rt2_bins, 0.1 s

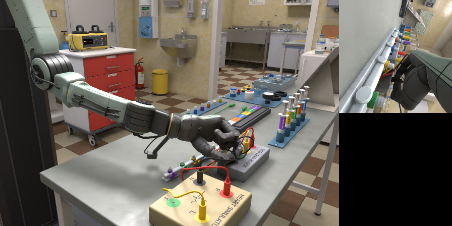R 755 232 45, 91 7 -40, -2 99 13, 0, tips 19 45 126, 25 69 130, 8 54 75, -13 51 67. Base. Camera 1053 -318 375, -66 68 -33, 72 70 1

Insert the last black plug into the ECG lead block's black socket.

0 128 128 127 128 128 128 255 128 128 128 128 128 128 128 128 128 128 128 128 128 128 128
